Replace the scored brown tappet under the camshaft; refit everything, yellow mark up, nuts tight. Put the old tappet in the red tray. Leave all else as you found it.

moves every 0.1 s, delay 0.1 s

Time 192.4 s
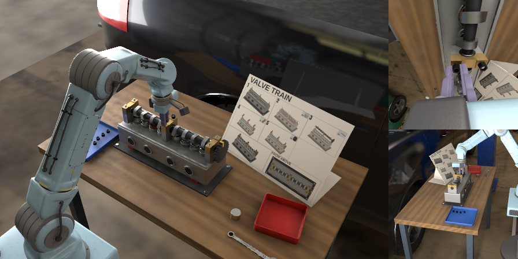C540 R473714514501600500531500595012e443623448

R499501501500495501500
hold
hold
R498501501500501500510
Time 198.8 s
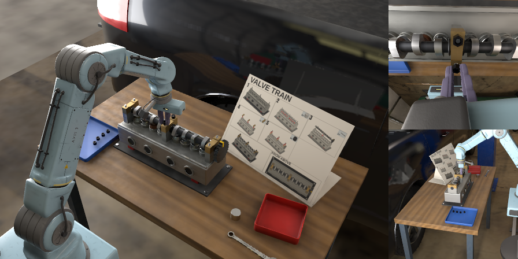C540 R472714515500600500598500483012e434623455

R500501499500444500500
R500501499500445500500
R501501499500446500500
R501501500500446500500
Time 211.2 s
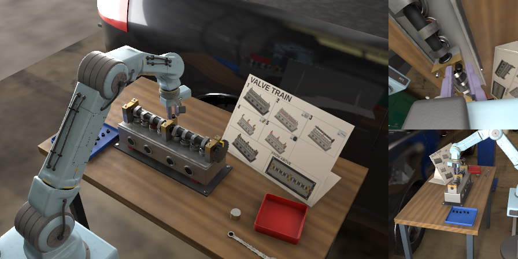C540 R478714524500600500589500545021e442629459

R500500505500555500500
R501500505500555500500
R501500504500555500500
R502500504500555499500
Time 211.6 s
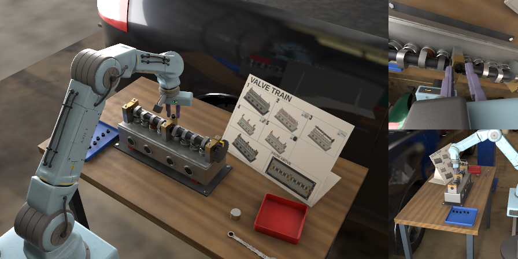C540 R478714526500600500596500473021e438630463

R503501504500555500500
R504501503500555500500
R505500502500556500500
R504499501501555500500
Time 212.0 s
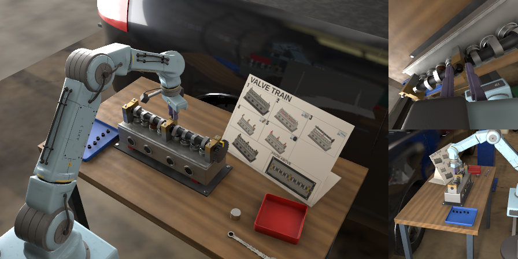C540 R480714527500600500535500406021e432632469

R505500500500555500500
R505501499500555500500
R504501499500555500500
R504500497501555500500e486506512
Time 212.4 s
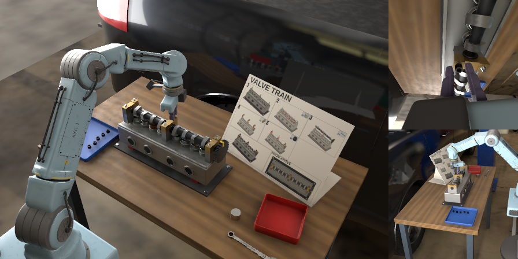C540 R482714527500600500454500411021e427635474

R504500496501555500500e485507512
R502500496500555500500
R501500495500554500500
R501500495500555500500
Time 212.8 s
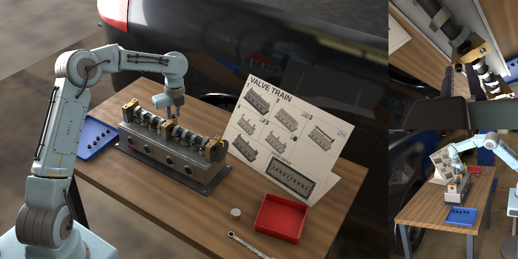C540 R483714526500600500403500474021e421638479

R500500495500556500500
R498501496501553500500
R497500498501538500500
R497500500500521500500
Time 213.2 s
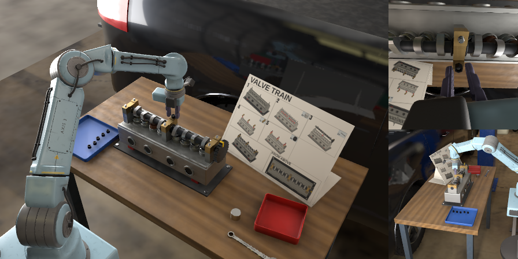C540 R483714524500600500411500545021e416641483

R498500501500509500500
R499500500
hold
hold
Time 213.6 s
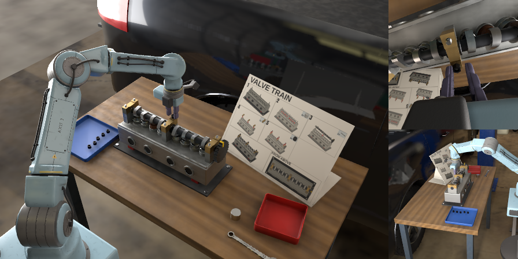C540 R482714524500600500421500562021e414643484

R500500500500500500479
hold
hold
hold
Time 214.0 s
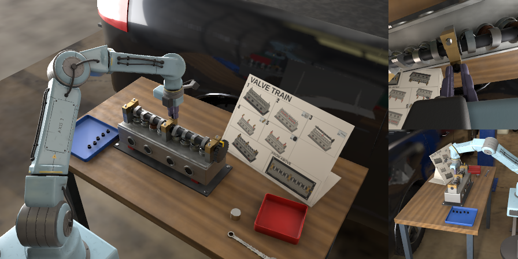C540 R482714524500600500421500562013e414642484

hold
hold
R500500500500496500500
R501500501500476500500
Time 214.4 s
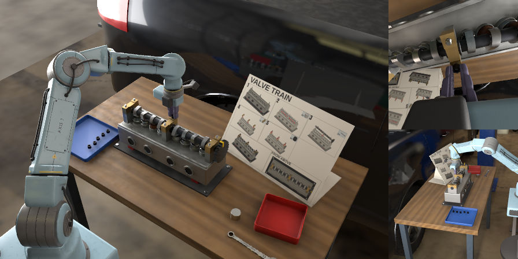C540 R482714524500600500421500561012e414642484

R501500502500454500500
R501500503500444500500
R500500503499443500500
R500500503499442500500
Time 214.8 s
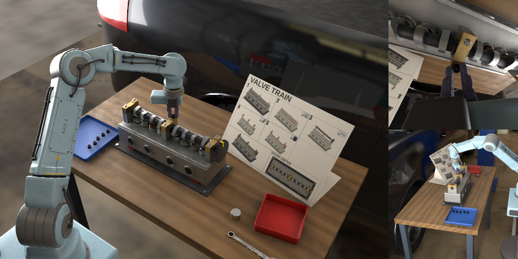C540 R482714525500600500401500487012e420637478

R499500503499443500500
R499500502500443500500
R498500502500442500500
R498500502499443500500
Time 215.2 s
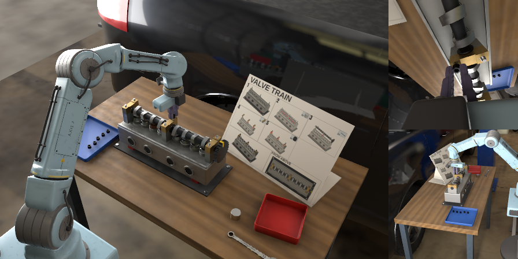C540 R481714526500600500447500415012e427634473

R498500501499443500500
R497500500500442500500
R497500500500442500500
R498500499500442500500
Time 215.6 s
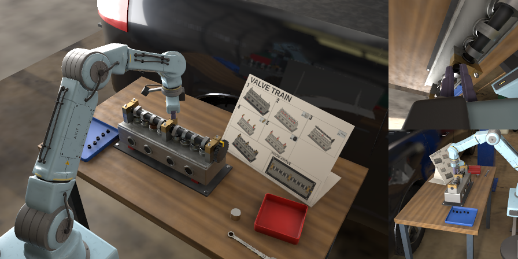C540 R480714526500600500531500405012e433632468

R498500499500443500500
R498500498500442500500
R499500498500442500500
R499500497500443500500
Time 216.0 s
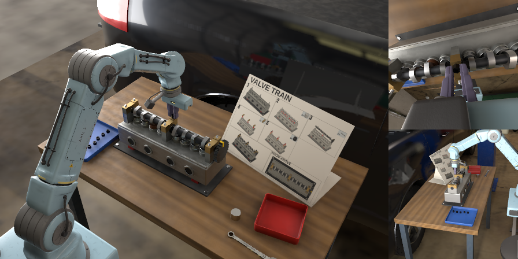C540 R479714526500600500588500452012e437630464

R500500497500445500500
R501500497500446500500
R501500497500446500500
R502500498500444500500
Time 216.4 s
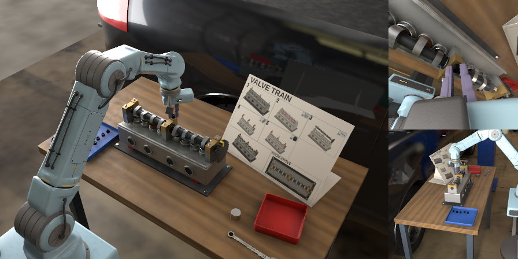C540 R479714524500600500595500533012e442630460

R502500498500444500500
R503500498500446500500
R503500499500446500500
R502500499500460500500
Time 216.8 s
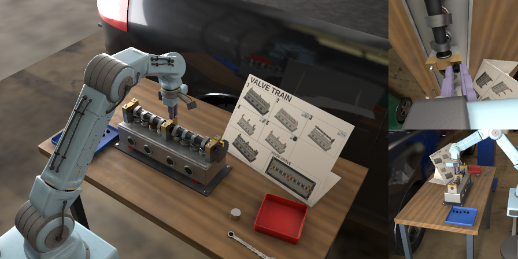C540 R480714524500600500529500596012e449631455

R501500500500482500500
hold
hold
R500500500500500500510
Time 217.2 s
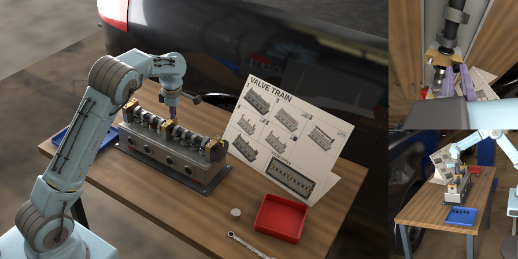C540 R480714524500600500513500599012e451631454

R500500500500500500509
hold
hold
R500500500500502500500
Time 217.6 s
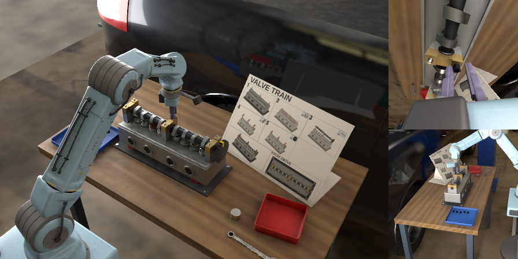C540 R480714523500600500513500599021e451631454

R499500498500507500500
R498500497500515500500
R497500498500531500500
R497500501500546500500
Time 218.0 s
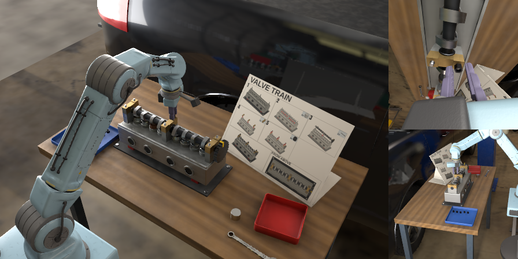C540 R480714523500600500538500592021e448630455

R496500503500553500500
R496500504500554499500
R497500505500555499500
R498500505501555500500
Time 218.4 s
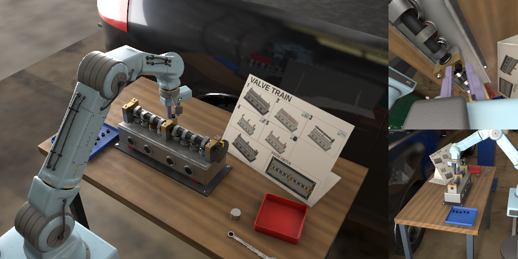C540 R478714524500600500594500535021e442629459

R500500504501555500500e485501512
R501500505500556500500
R501500506500555500500
R502500505500555500500
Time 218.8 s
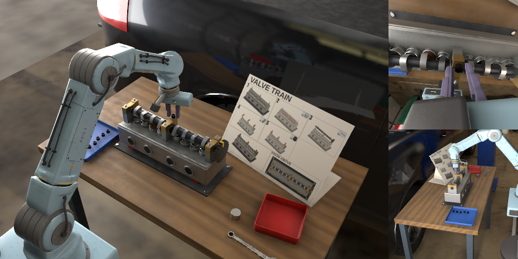C540 R479714526500600500589500454021e437630464

R503500503500556500500
R504501503500555500500
R505500502501555500500
R504500501501555500500
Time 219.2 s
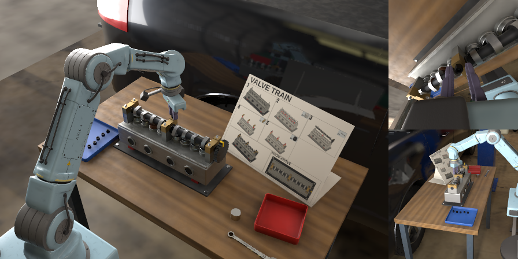C540 R480714528500600500535500406021e433632468

R505500500500555501500
R505501499500555501500
R504500498500555500500
R504500497500555500500
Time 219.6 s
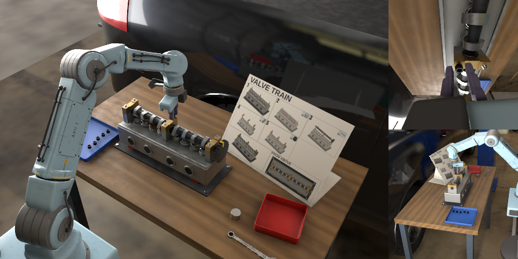C540 R482714527500600500454500411021e429634472

R504500497500555500500
R503500496500556500500
R501500495501555500500
R500500495501555500500
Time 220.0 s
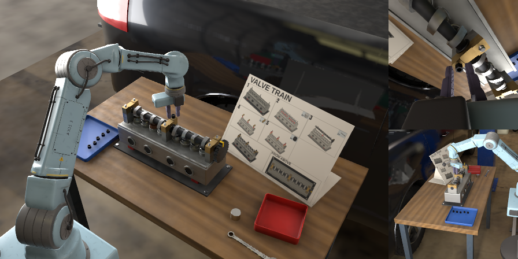C540 R483714526500600500401500485021e422637478

R500501495500555500500e482511514
R498501496500552500500
R497500498500538500500
R497499500500521500500
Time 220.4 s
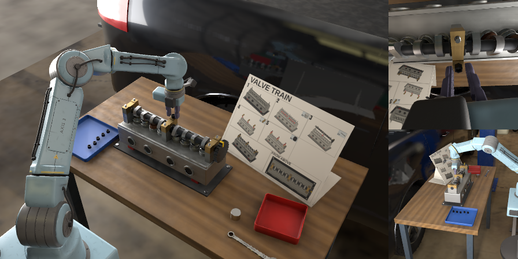C540 R483714524500600500414500551021e416641483

R498501501500509500500
hold
R500500499500500500500
R500500500
R500500500500500500479
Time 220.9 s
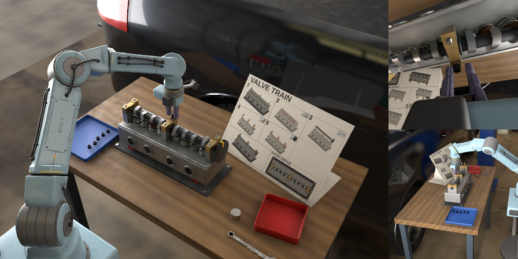C540 R482714524500600500421500561021e414642484

hold
hold
hold
hold
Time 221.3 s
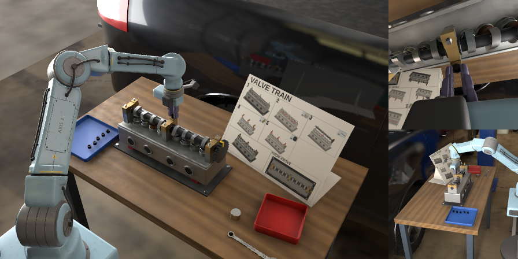C540 R482714524500600500421500561012e414642484

hold
R500500500500496500500
R501500501500476500500
R501500502500454500500
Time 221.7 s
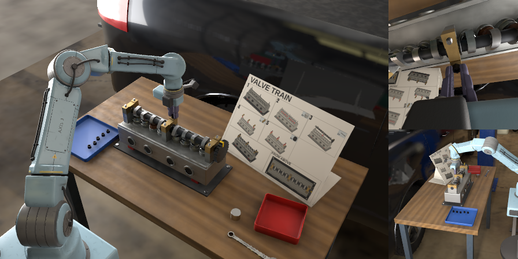C540 R482714524500600500417500556012e414642484

R501500502500444500500
R501500503499443500500
R500500503499443500500
R500500502500442500500
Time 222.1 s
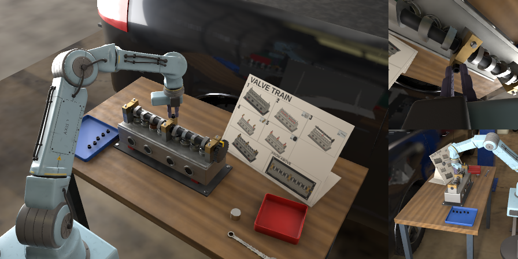C540 R482714526500600500406500466012e422636477

R499500502500442500500
R499500502500442499500
R498499501500443499500
R498499501500442499500
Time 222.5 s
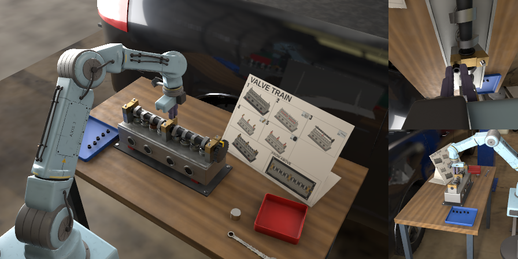C540 R481714527500600500466500406012e428633471

R498499500500443500500
R498499500499442499500
R498499499500442499500
R499499499500442500500
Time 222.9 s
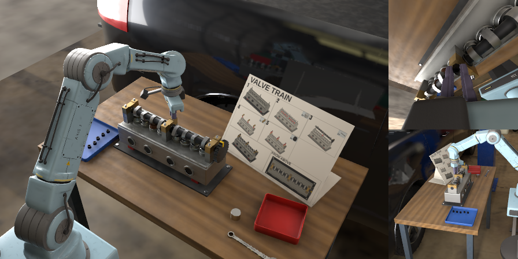C540 R480714526500600500550500414012e434631466

R499499498500443500500
R500499498500442500500
R500499498500443499500
R500499498500445499500
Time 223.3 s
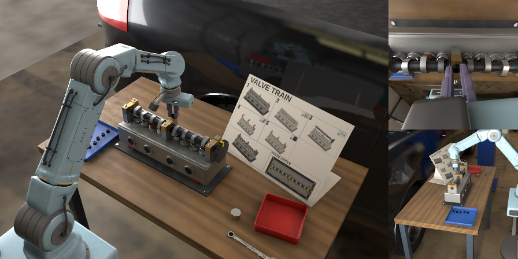C540 R479714525500600500598500482012e439630462

R501499498500445500500
R501499498500445500500
R502499498500446500500
R502499498500446500500
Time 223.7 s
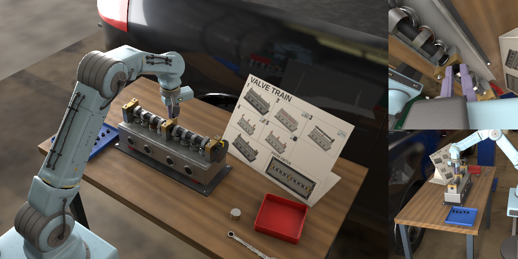C540 R480714524500600500579500561012e445630458

R503499499500445500500
R503499499500445500500
R502499500500460500500
R501499500500482500500
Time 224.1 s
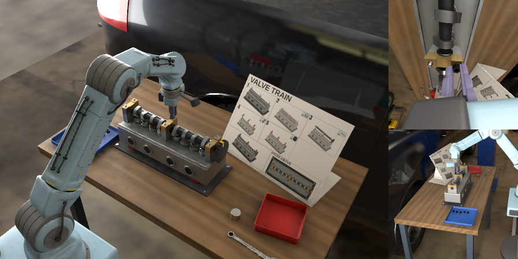C540 R481714524500600500517500599012e450631454

R500499500500496500500
hold
R500499500500500500510
R500499500500500500509
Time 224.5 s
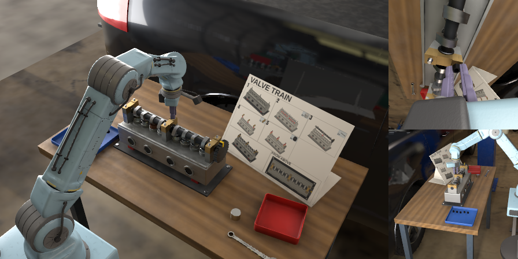C540 R481714523500600500513500599016e450631454

hold
hold
hold
R500500499500504500500
R499500497500510500500
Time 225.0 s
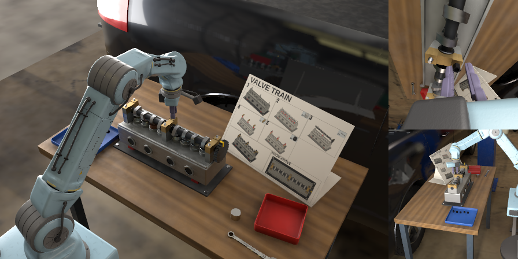C540 R481713523500600500513500599021e450631454

R497501497500523500500
R496501500500540500500
R496500502500551500500
R497499503500553500500
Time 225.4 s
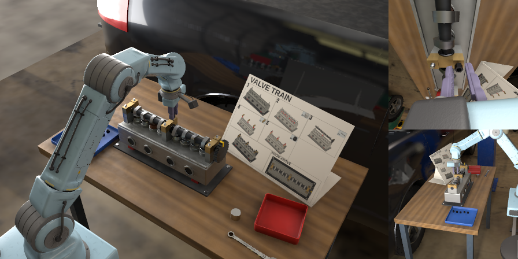C540 R480714523500600500547500588021e448630455

R497500504500555500500
R498500505500556500500
R499500505500555500500
R500500505500555500500
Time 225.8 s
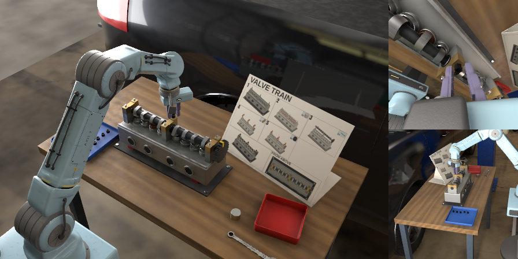C540 R478714524500600500597500525021e442629459

R501500505500555500500
R502500505500556499500
R503501504500556499500e485504514
R503501503500555500500
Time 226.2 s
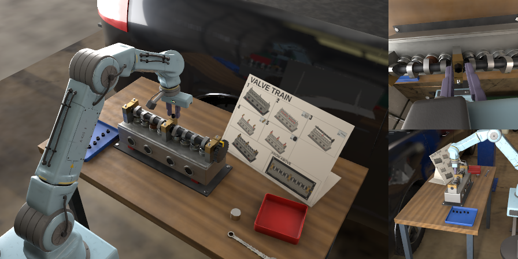C540 R479714527500600500583500445021e437630464

R504500503501555500500
R505499502501556500500
R504500501500555500500
R505501499500555501500
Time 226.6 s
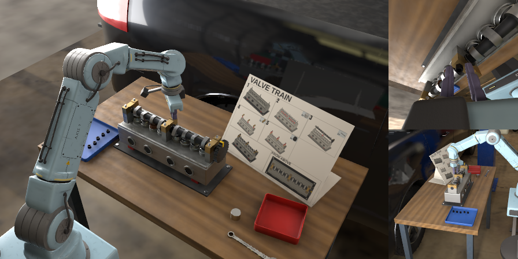C540 R481714528500600500504500400021e430633471

R505500498500555500500
R505500497500555500500
R503501497501555500500
R503500496501555500500
